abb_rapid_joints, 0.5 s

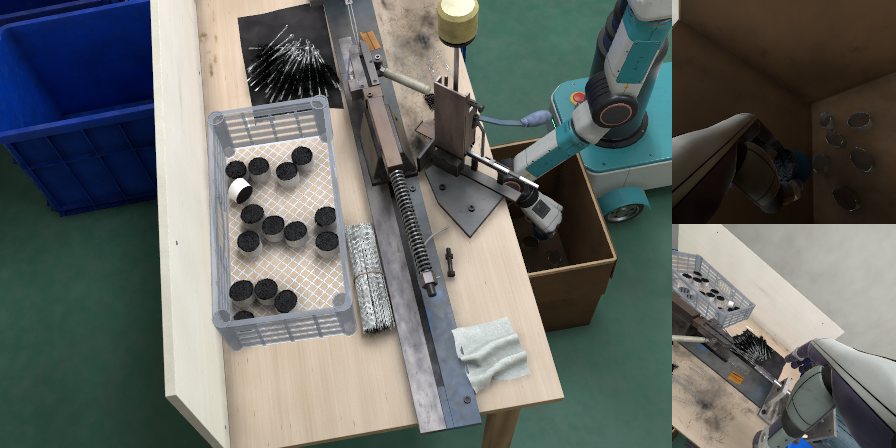R joints 127 27 -63 108 -99 106 -106, 505 -11 1065, 6 6 -100, 99 9 7, 93, tips 15 -10 122, 21 103 119, 4 105 123, -13 105 119, -28 102 98. L joints 17 5 -7 42 -10 -79 133, 255 277 184, -18 -20 -96, 62 -78 5, 16, tips 15 -20 122, 15 -70 123, 7 -32 70, -8 -28 65, -17 -31 57. Torso joints 171. Camera 732 1252 2059, 2 -51 -86, -98 14 -11
T_ROB_R: MoveAbsJ [126.8,26.8,-63.3,108.4,-99.3,106.2,-105.9], vmax, fine, tool0;
T_ROB_R: g_MoveTo 93.1;
T_ROB_R: Set_thumb [14.8,-9.7,122.0];
T_ROB_R: Set_index [21.3,103.4,119.1];
T_ROB_R: Set_middle [3.9,105.1,122.9];
T_ROB_R: Set_ring [-12.6,105.4,119.5];
T_ROB_R: Set_little [-28.4,101.5,98.4];
T_ROB_L: MoveAbsJ [17.4,5.4,-7.2,42.5,-9.7,-78.9,132.8], vmax, fine, tool0;
T_ROB_L: g_MoveTo 15.8;
T_ROB_L: Set_thumb [15.3,-20.3,121.7];
T_ROB_L: Set_index [15.2,-69.9,122.8];
T_ROB_L: Set_middle [6.8,-32.3,70.3];
T_ROB_L: Set_ring [-8.0,-28.0,64.5];
T_ROB_L: Set_little [-17.1,-31.3,56.6];
Set_torso [171.2];

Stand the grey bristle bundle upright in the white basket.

T_ROB_L: MoveAbsJ [3.8,7.9,-10.7,66.3,-16.4,-78.8,136.0], vmax, fine, tool0;
T_ROB_L: g_MoveTo 0.4;
T_ROB_L: Set_thumb [18.2,-51.2,110.8];
T_ROB_L: Set_index [19.8,-39.2,113.5];
T_ROB_L: Set_middle [6.7,-32.0,70.6];
T_ROB_L: Set_ring [-8.1,-28.0,63.8];
T_ROB_L: Set_little [-16.4,-30.7,58.2];
